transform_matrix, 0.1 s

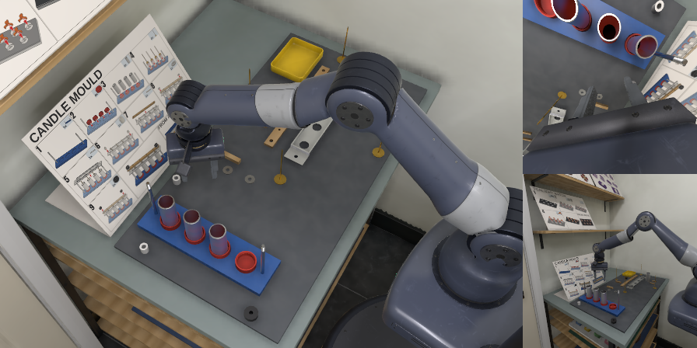R 624 174 139, 0 1 -100, 69 72 1, 52. Base. Camera 102 642 1166, 34 -44 -83, -79 -62 1
matrix: -0.721 0.693 0.002 0.624 0.693 0.721 0.005 0.174 0.002 0.006 -1.000 0.139; gripper: 0.052
base: 0.000 0.000 0.000

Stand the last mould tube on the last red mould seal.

matrix: -0.677 0.736 -0.005 0.609 0.736 0.677 -0.001 0.122 0.003 -0.004 -1.000 0.145
